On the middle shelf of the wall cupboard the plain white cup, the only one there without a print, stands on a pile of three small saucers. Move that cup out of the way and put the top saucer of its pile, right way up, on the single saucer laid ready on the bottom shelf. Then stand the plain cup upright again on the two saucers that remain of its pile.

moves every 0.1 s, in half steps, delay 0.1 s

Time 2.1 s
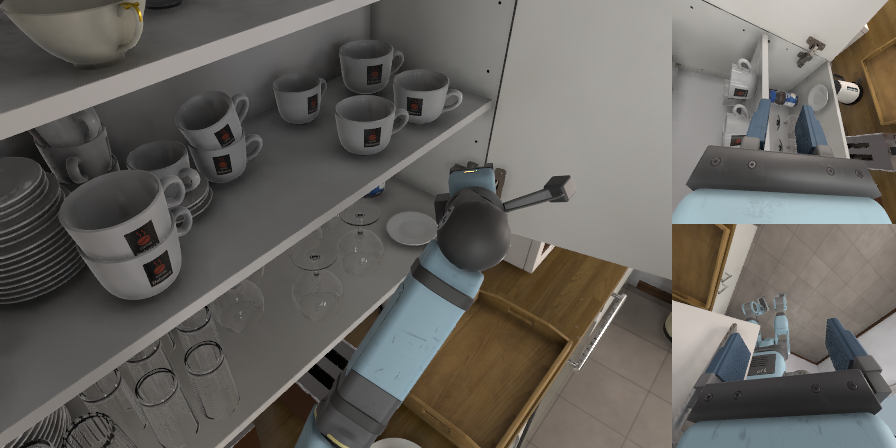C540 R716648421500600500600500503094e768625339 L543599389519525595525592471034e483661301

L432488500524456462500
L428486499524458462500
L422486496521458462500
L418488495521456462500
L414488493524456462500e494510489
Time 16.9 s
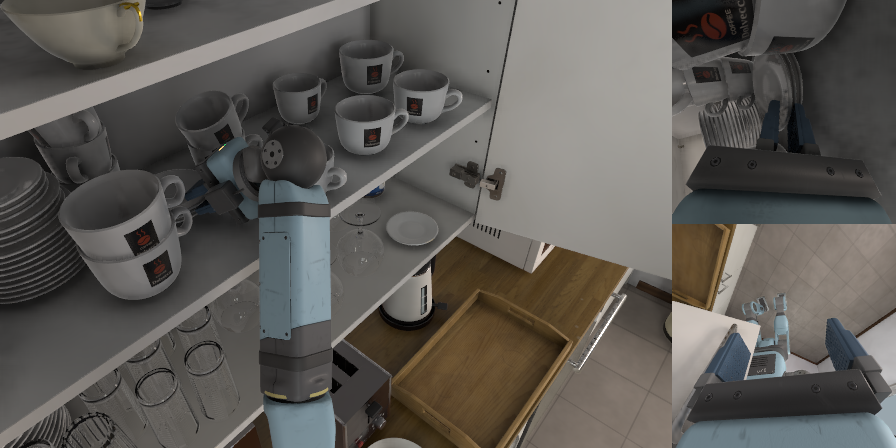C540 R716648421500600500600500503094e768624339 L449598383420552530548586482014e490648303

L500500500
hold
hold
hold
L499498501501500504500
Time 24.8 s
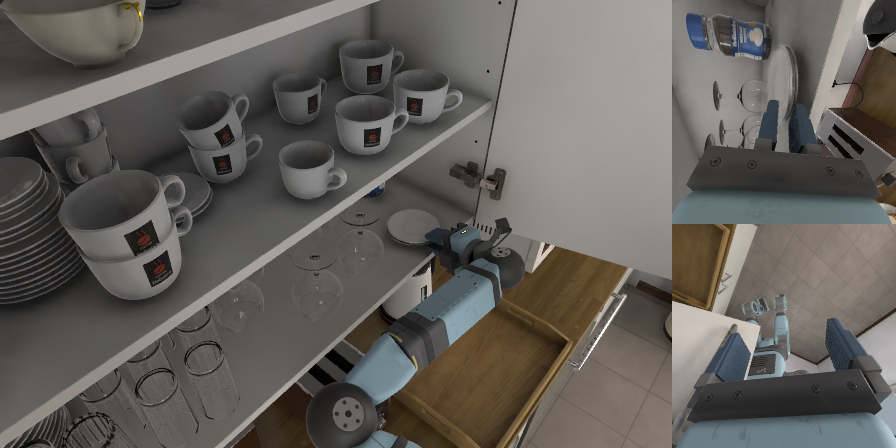C540 R716648421500600500600500504094e768624339 L546669438444527578519596481017e496662334

L479434439531484477500
L467426442532482473528
L462422445532480470500
L462422445532480470500e486494466
L463422444534480472500e487492468
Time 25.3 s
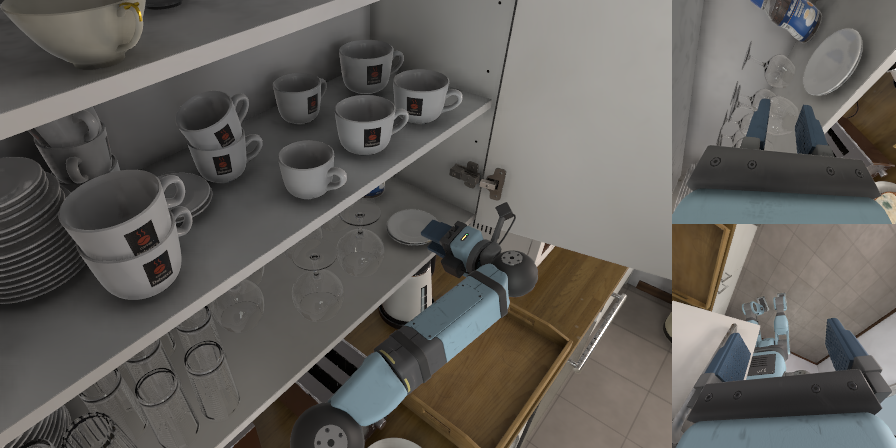C540 R716648421500600500600500503094e768624339 L538649422436518575543589515045e491662325

L464422442532480473500e490494473
L464424442531480472500e493492476
L463424444532480470500
L462424445532480470500
L460424444534480472500
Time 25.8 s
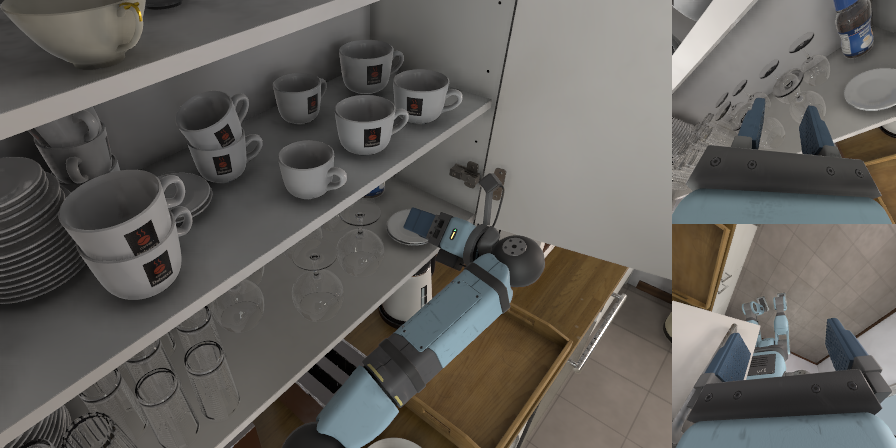C540 R716648421500600500600500503094e768624339 L528628406427514567559564550045e489660318

L459422445534478472500
L456424451534478472500e504474476
L453426456535478473500e504468470
L452428458534478474500e506474480
L450436465532478476500e506484491
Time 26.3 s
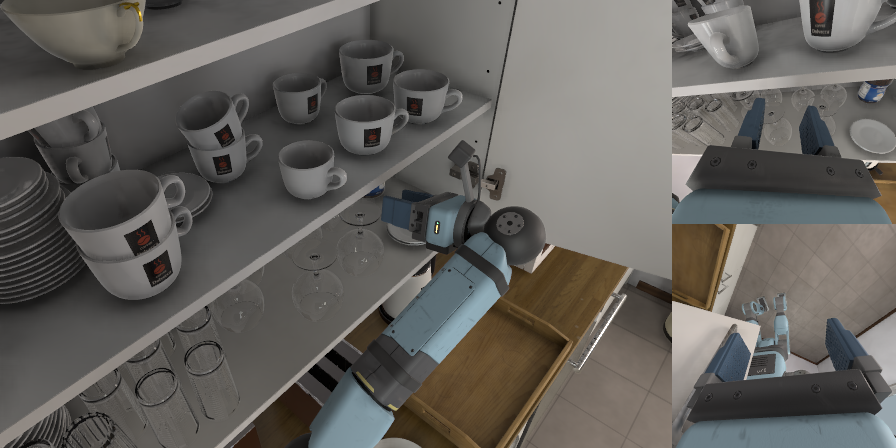C540 R716648421500600500600500503094e768624339 L516607392419515556558526577045e489655312

L452444475530480479500e507486496
L463458483521484484500
L476474487516488490500
L489488494
hold
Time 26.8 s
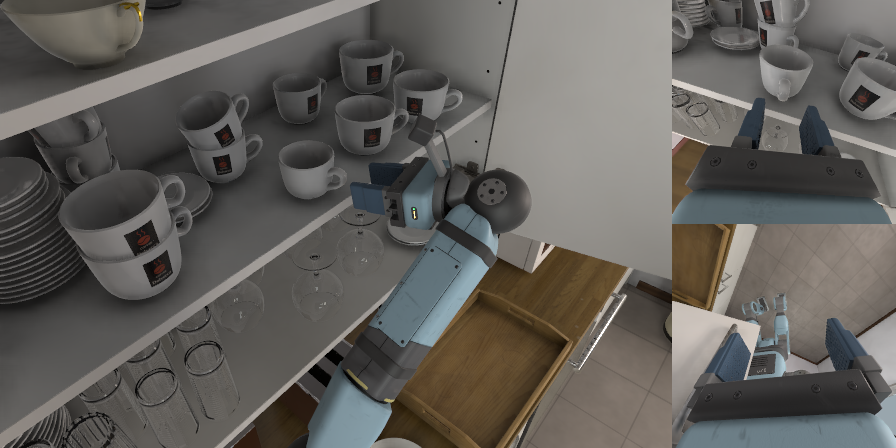C540 R716648421500600500600500504094e768625339 L506595386413518547548500588045e491652312

L500498500500500500500
hold
L499500501
L489504509
L477506514499500499489
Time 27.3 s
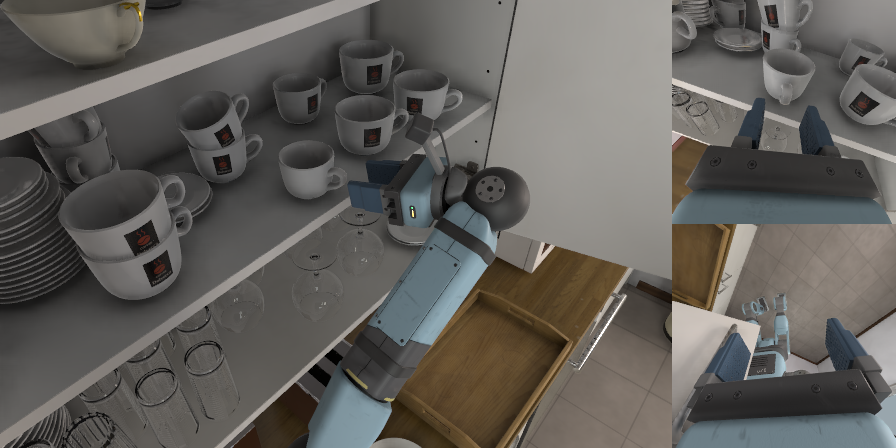C540 R716648421500600500600500503094e768624339 L505595386413518547548500588045e491652312

L469508517497500497500
L466508520
L470506518500500497500
L476504516
L486502509499500499500
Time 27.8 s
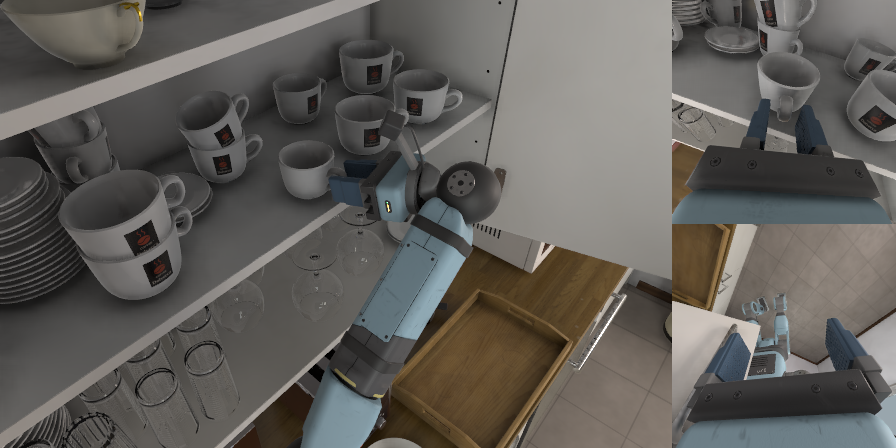C540 R716648421500600500600500503094e768624339 L497597391414520546547499588034e490655313

L496502501
hold
L501500499500500500466
hold
hold
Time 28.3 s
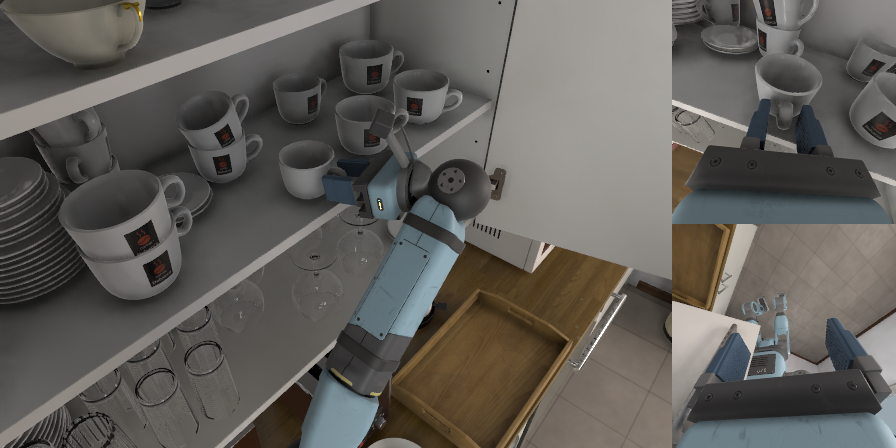C540 R716648421500600500600500503094e768625339 L496597392414521546547500588033e490655313

hold
hold
hold
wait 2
L497482497
L494466494
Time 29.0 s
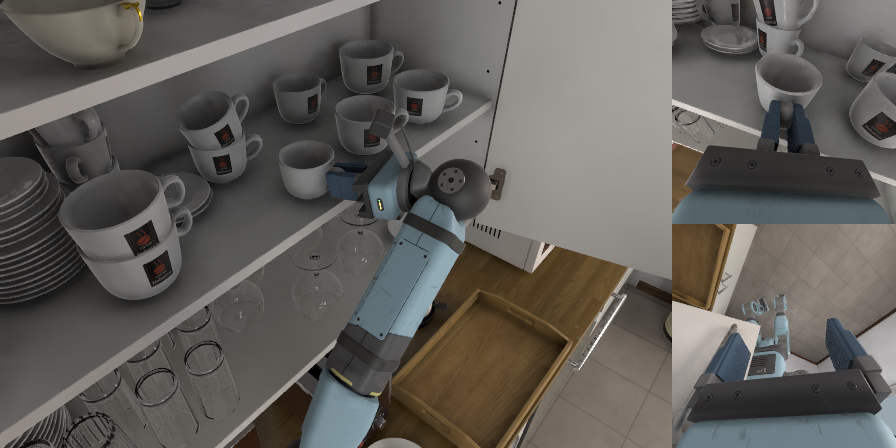C540 R716648421500600500600500503094e768625339 L496596392414521546547500588013e490654313

L491462489
L490468484
L491482489
hold
hold
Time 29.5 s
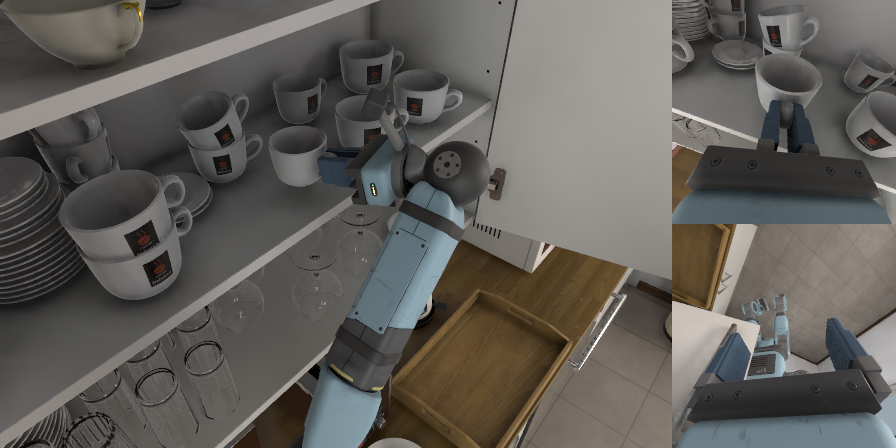C540 R716648421500600500600500503094e768625339 L494589389414521546547500588013e491652312

L501498501
L499498499
L484498493501498501500
L463498486501496501500
L438500478501494501500
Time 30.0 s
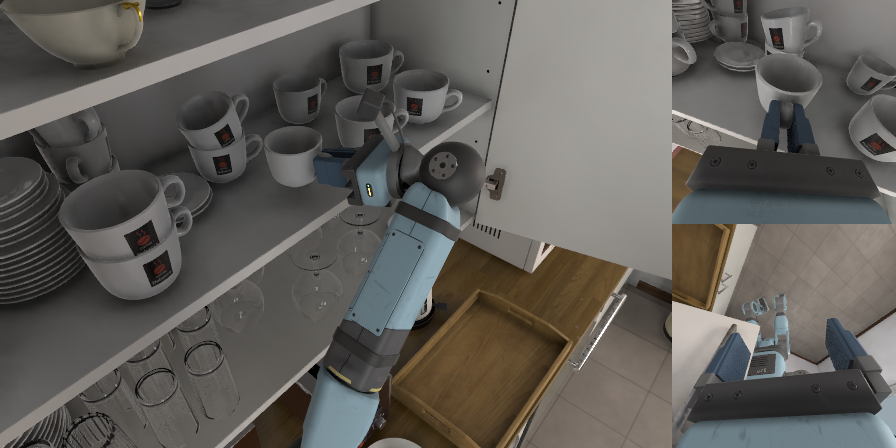C540 R716648421500600500600500503094e768625339 L490589388413521545546500589013e490653311

L416500471500492500500e480520469
L404500466499492501500e479520468
L399498468500492503500e480524475
L400498479e484522482
L401498492e489518486
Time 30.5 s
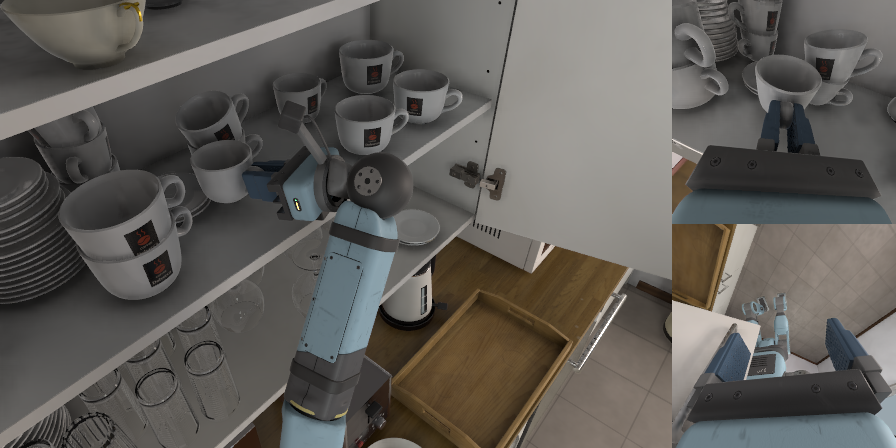C540 R716648421500600500600500503094e768625339 L464589380410520539540500592013e485659304

L415498506
L432500517
L453504521
L472510517
L487514510
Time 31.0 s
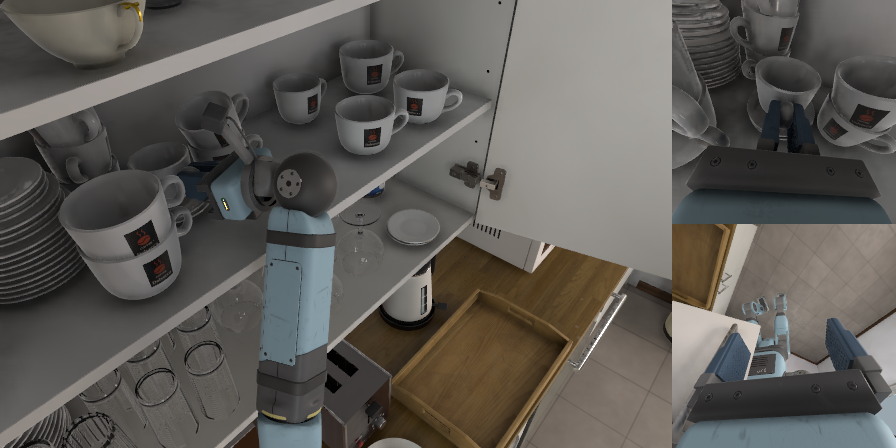C540 R716648421500600500600500504094e768624339 L446591384410520539540500592013e484661305

L497516503
hold
L501504499
hold
hold
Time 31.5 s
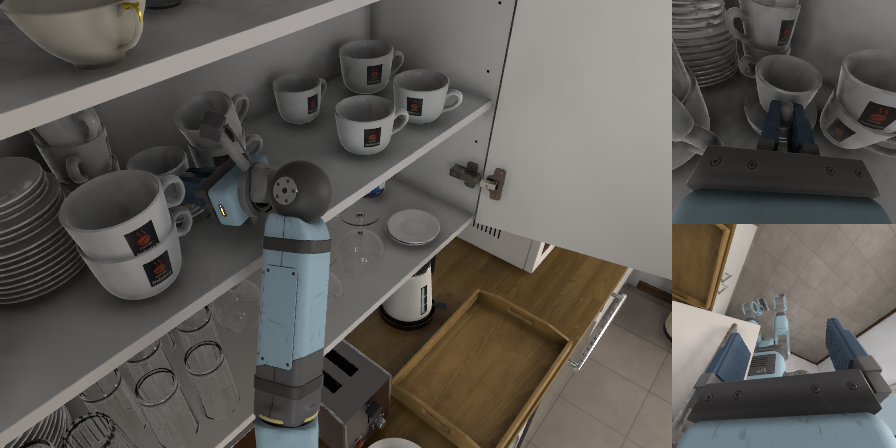C540 R716648421500600500600500503094e768624339 L446593384410520539540500592013e483662304

L499500501500500497523
hold
L500502500
hold
L500500500
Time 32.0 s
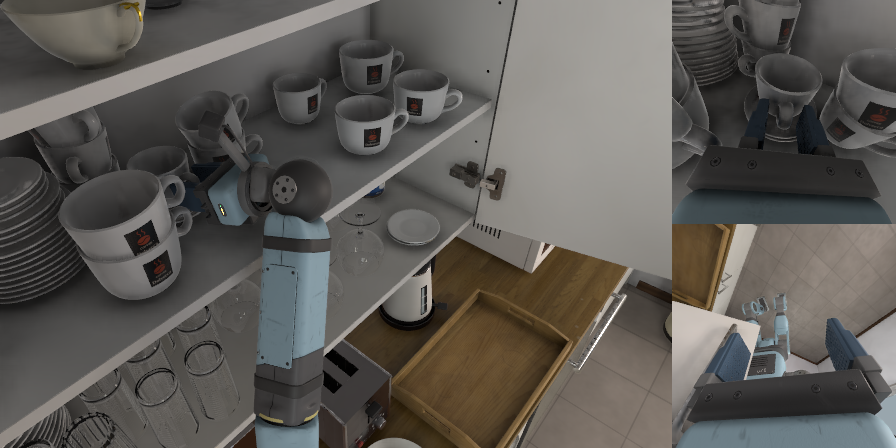C540 R716648421500600500600500503094e768625339 L446593384410521539540500592036e483662304

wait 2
L516500493
L535498484
L559496477
L575492473e500494489
L582484474e506484491
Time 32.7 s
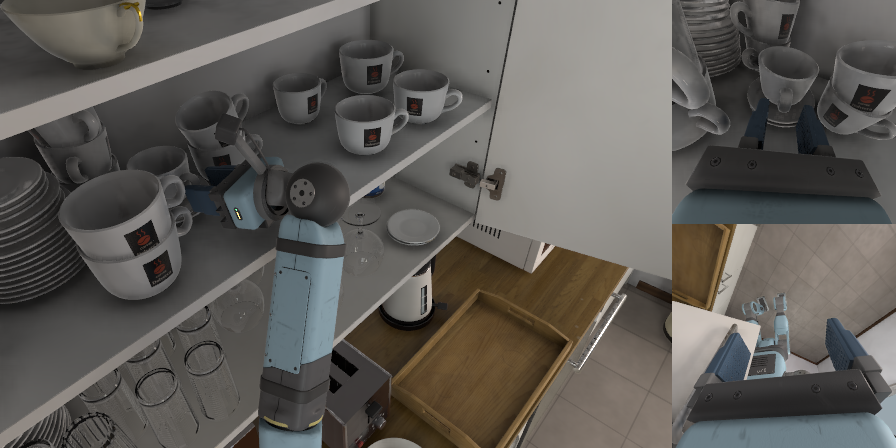C540 R716648421500600500600500503094e768624339 L455592380410520539540500592036e483662303

L581478476
L562480483
L540486491
L517494497
L501500499
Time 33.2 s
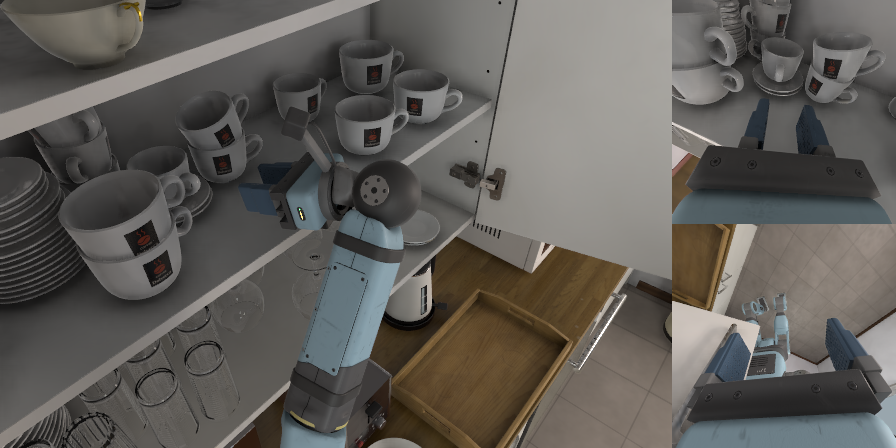C540 R716648421500600500600500504094e768625339 L472588376410520539540500592036e485658303

hold
hold
hold
hold
L500500500
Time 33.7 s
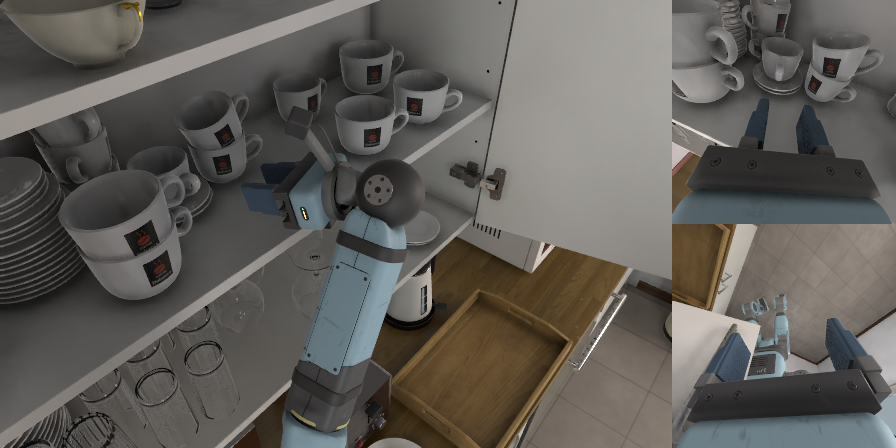C540 R716648421500600500600500503094e768625339 L472588375410521539540500592036e485658303

hold
hold
hold
hold
hold
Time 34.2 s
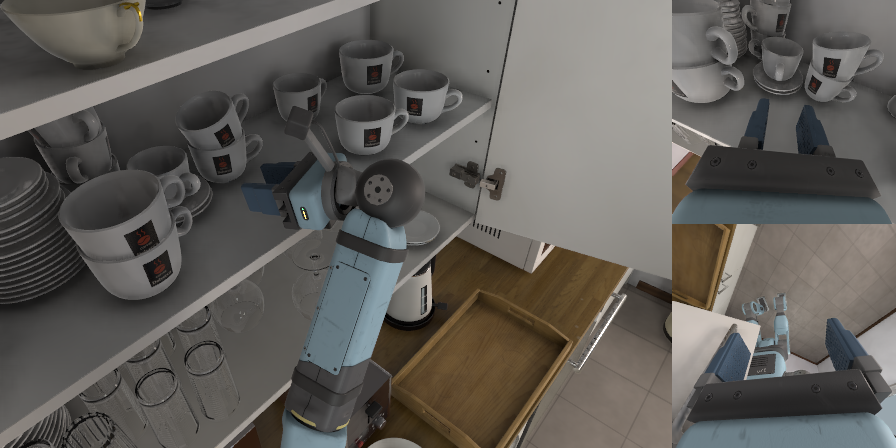C540 R716648421500600500600500503094e768625339 L472588375410521539540500592036e485658303

done
